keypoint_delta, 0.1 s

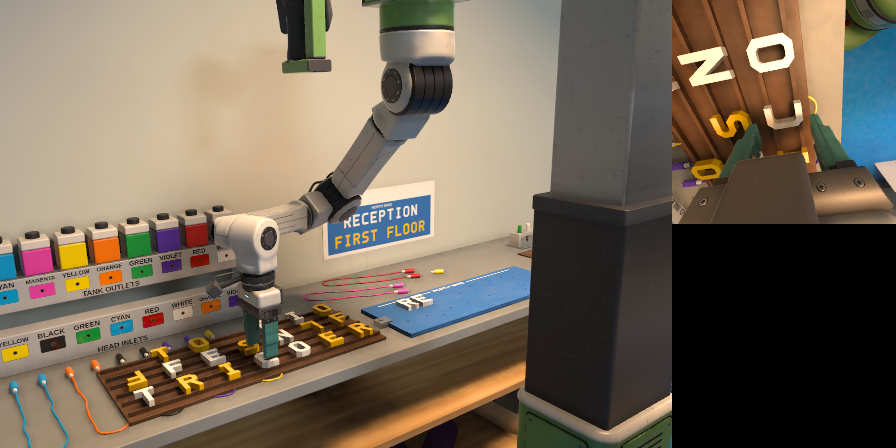R -161 498 1087, 0 100 0, 57 0 -82, 64. Base. Camera 1406, -1 23 97, 100 2 0

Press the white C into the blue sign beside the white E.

R501508499 B500500500
